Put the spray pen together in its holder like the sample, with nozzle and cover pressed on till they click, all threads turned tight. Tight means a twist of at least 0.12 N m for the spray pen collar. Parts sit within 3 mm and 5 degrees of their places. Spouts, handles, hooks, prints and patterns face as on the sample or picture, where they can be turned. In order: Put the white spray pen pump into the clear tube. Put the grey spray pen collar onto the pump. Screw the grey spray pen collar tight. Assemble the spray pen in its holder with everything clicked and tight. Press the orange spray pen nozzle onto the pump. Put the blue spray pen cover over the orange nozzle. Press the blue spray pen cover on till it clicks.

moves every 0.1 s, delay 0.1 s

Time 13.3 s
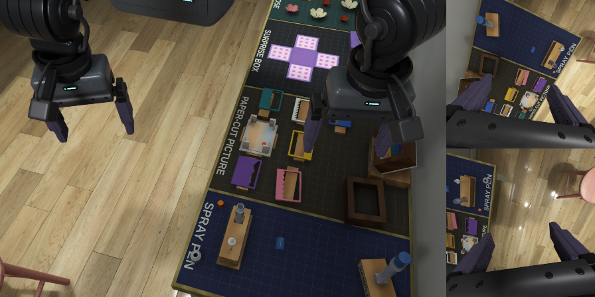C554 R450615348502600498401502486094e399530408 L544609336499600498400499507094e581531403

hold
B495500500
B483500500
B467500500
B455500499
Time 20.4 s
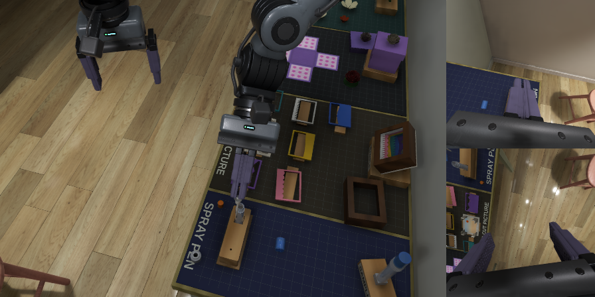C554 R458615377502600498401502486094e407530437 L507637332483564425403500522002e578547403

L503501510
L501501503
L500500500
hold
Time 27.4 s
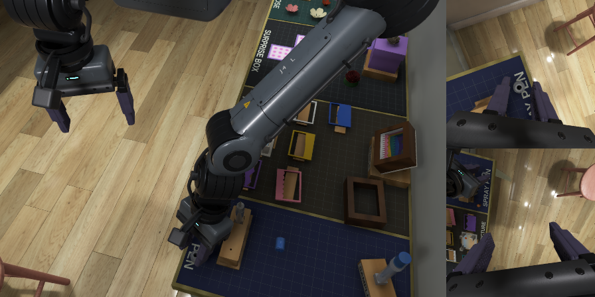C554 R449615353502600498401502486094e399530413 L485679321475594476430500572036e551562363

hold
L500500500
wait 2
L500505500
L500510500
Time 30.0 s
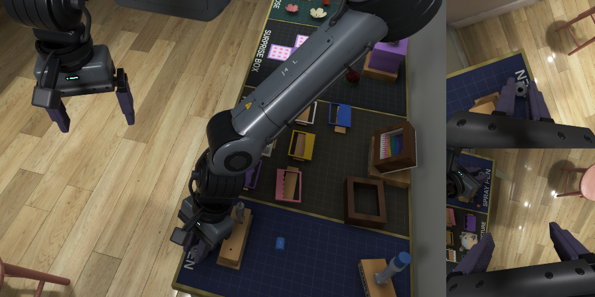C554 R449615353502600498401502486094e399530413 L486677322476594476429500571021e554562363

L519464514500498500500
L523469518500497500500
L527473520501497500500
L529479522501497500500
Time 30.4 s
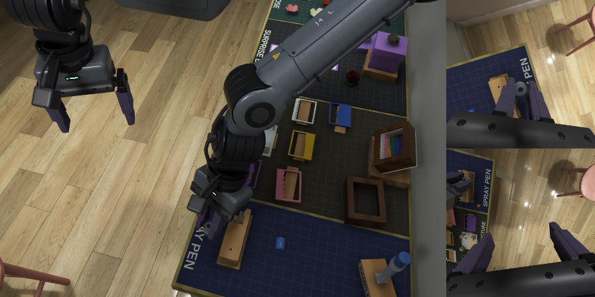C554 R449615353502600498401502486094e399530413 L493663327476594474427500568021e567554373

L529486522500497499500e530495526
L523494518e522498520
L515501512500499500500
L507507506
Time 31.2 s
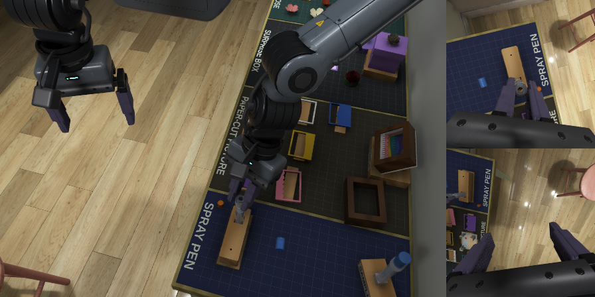C554 R449615353502600498401502486094e399530413 L508658339478594473424500565021e581554384

L500501500
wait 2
L500501500
L500502500
L500503500
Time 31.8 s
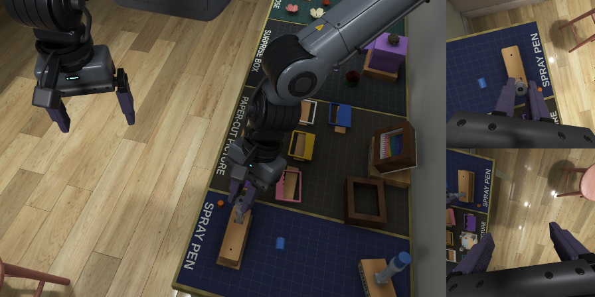C554 R449615353502600498401502486094e399530413 L508660339478594473424500565021e581555383

hold
L500501499
L500501499
L500502499
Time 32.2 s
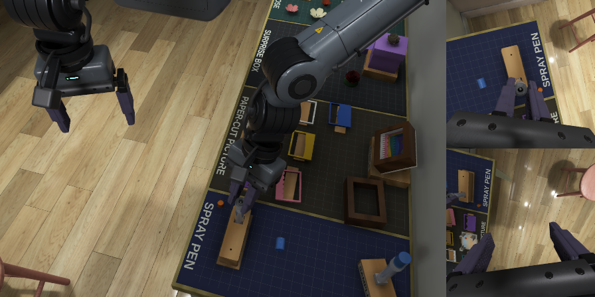C554 R449615353502600498401502486094e399530413 L508660339478594473424500565021e581555383

L500503500
hold
hold
hold
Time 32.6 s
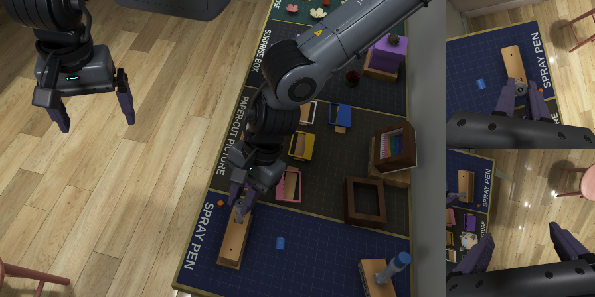C554 R449615353502600498401502486094e399530413 L508661338478594473424500565021e581555383

L500502500
L500504500
L500503500
hold
hold
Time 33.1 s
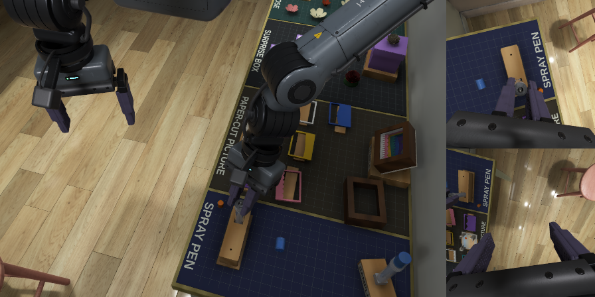C554 R449615353502600498401502486094e399530413 L508662338477594474424500565021e581556382

L500501500500500500514
hold
hold
hold
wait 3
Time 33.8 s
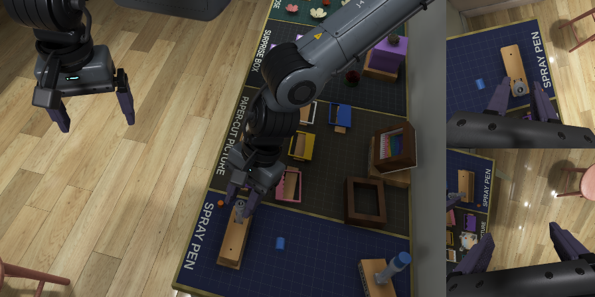C554 R449615353502600498401502486094e399530413 L508662339478594474424500565035e581556382

L500500500
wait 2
L501500500504489501500
L501501500508476503500
L501501499511464505500
L501501500514455506500
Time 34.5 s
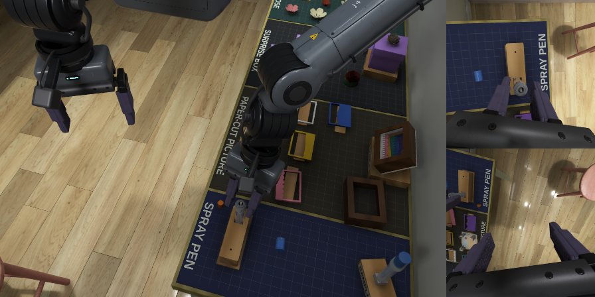C554 R449615353502600498401502486094e399530413 L508663338481595476410493544035e579555381

L501501501514450506500
L501501500513449505500e491504491
L501501501513449503500
L500501501512448502500
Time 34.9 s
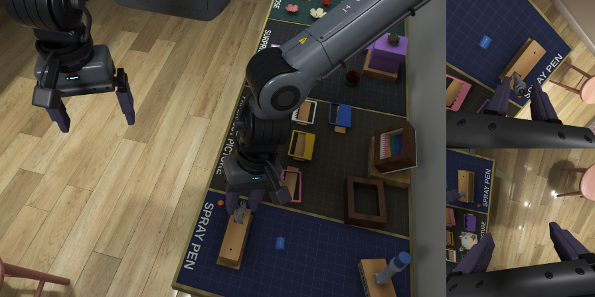C554 R449615353502600498401502486094e399530413 L509663339487598485407483468035e575556378

L500501501510448501500
L500502501509448500500e489505491
L500501501508448499500
L499500501508450498464
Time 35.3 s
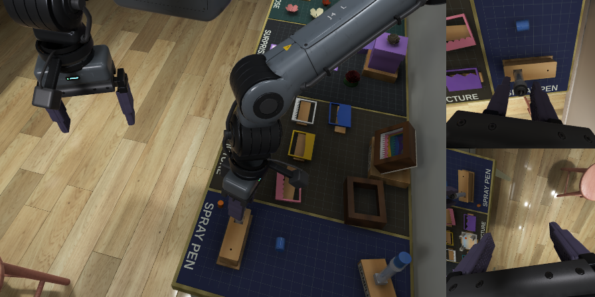C554 R449615353502600498401502486094e399530413 L509664339495600493459492409035e570557373

L499500500506458498500
L500501500504469498500
L500501501502484498500
hold
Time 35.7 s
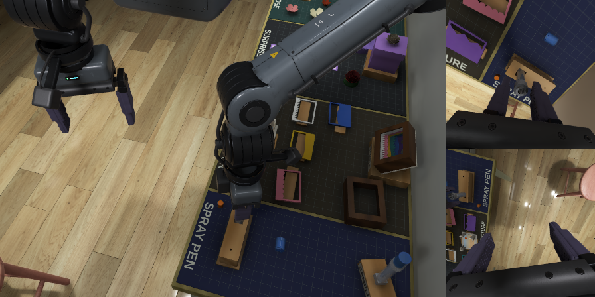C554 R449615353502600498401502486094e399530413 L509664339500600500513500401034e566558370

hold
hold
hold
hold
L500500500500524500500e500499500
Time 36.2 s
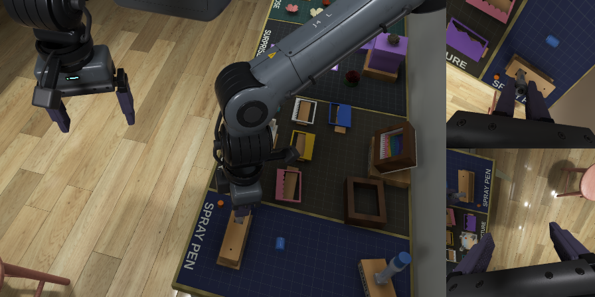C554 R449615353502600498401502486094e399530413 L509664339500600500515500401021e565558370

L500500500500549501500
L500501499500558501500
L500501500500558500500
L500500500500558500500e494492501
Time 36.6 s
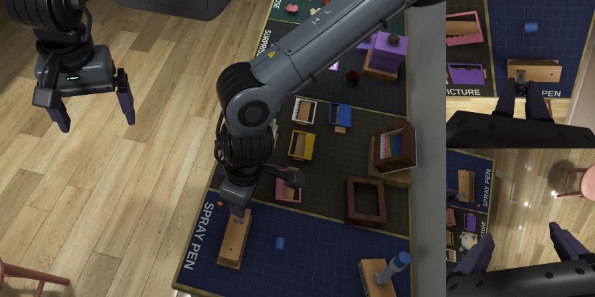C554 R449615353502600498401502486094e399530413 L509664339500600500457500410021e564556370

L500500500500559501500
L500500500500559501500
L499501500500558500500
L499501500500558500500e499500500
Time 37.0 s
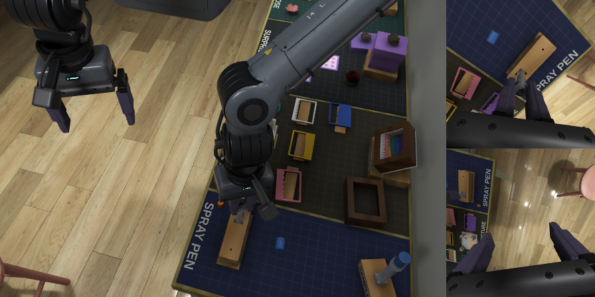C554 R449615353502600498401502486094e399530413 L509664339500600500401500488021e561551371

L500500500501558501500
L500500500501558501500e503503500
L500501501501559500500e503503499
L500501501501559500500
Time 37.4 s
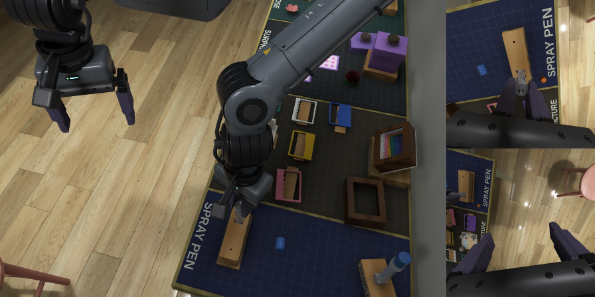C554 R449615353502600498401502486094e399530413 L509664339500600500428500570021e560551371

L500501501501558500500e502500500
L500500501501558500500
L500500501501558500500e501503499
L500501501501559500500
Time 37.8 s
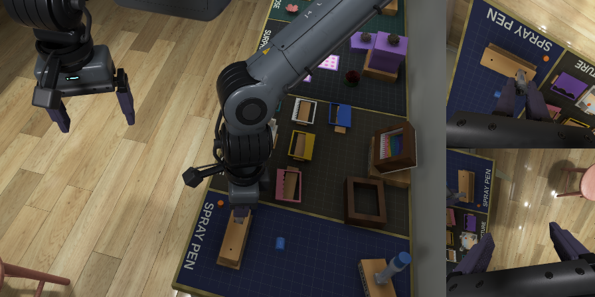C554 R449615353502600498401502486094e399530413 L509664339500600499509501600021e560550371

L501501501501559500500e496496501
L501500500501558500500
L501500500501555500510
L500500500500540499500e497498499
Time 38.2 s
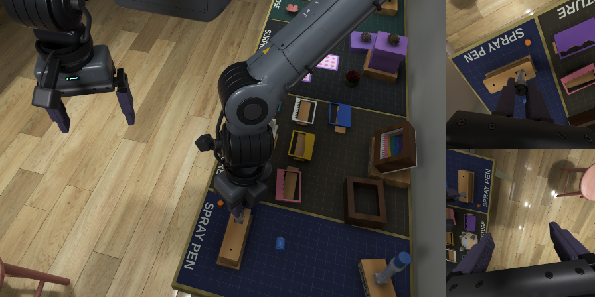C554 R449615353502600498401502486094e399530413 L509664339499600500583501556021e559549372

L500500501500523499500e503507497
L501501500500510500500
L501501500500503500500
hold
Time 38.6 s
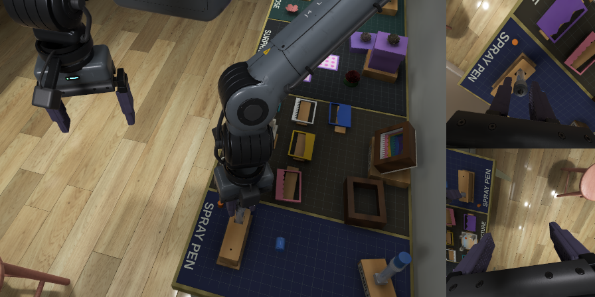C554 R449615353502600498401502486094e399530413 L509665339500600500596500527031e560549371

hold
hold
hold
L500500500500475500500
L500500500500450500500
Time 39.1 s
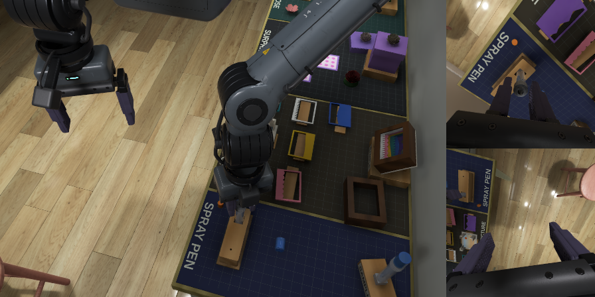C554 R449615353502600498401502486094e399530413 L509665339500600500596500527031e559549371

L500500500500442500500e508511498
L500500500500442500500
L500500500500442499500e507513497
L500500500500441499500
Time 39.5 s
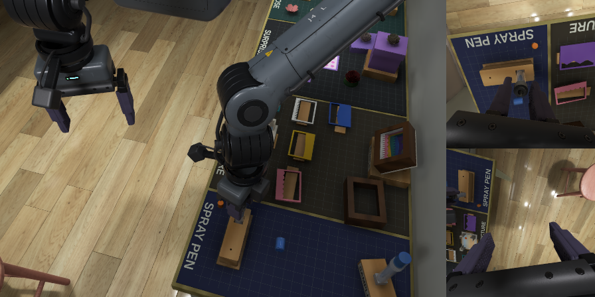C554 R449615353502600498401502486094e399530413 L509665339500600500556500583031e562553371

L500501500500441500500
L500500500499442500500
L500500500499442500500e506510499
L500500500500442500500
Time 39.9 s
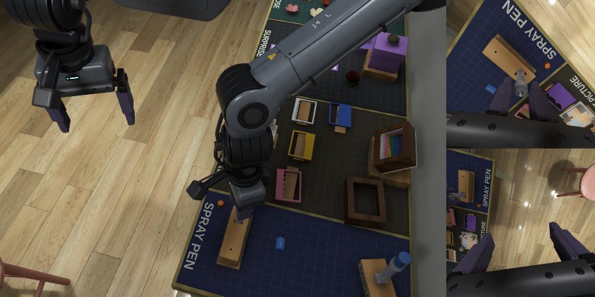C554 R449615353502600498401502486094e399530413 L509665339500600500460500592031e565557370

L500500500500441500500
L500500500500441499500e499499500
L500500500500442500500
L500500500500442500500e500499500
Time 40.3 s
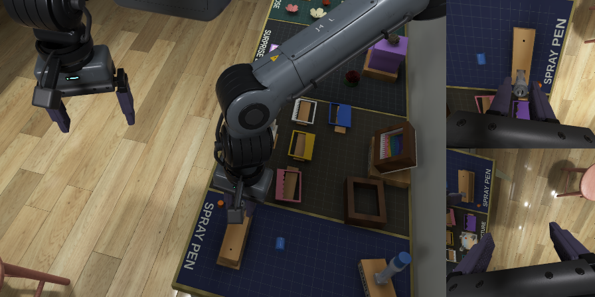C554 R449615353502600498401502486094e399530413 L509665339500600500403500526031e566560370

L500500500500442499500
L499500500500442499500
L500500500499442500500e502501501
L501500500499441500500e499497501
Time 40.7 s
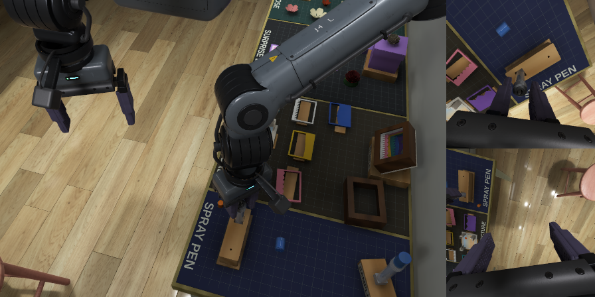C554 R449615353502600498401502486094e399530413 L509665339500600500419501441031e566561369

L500500500500441500500
L499500500500442500500e499500500
L500500500500442500500
L500500500500442500500
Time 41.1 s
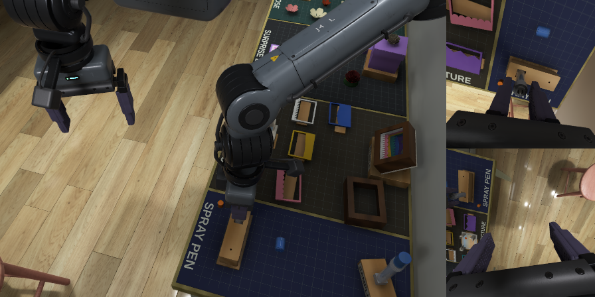C554 R449615353502600498401502486094e399530413 L509665339500600500495500400031e566560370

L500500500500441500500e498497500
L500500500500441499500
L500500500500442499500
L500500500500444500469
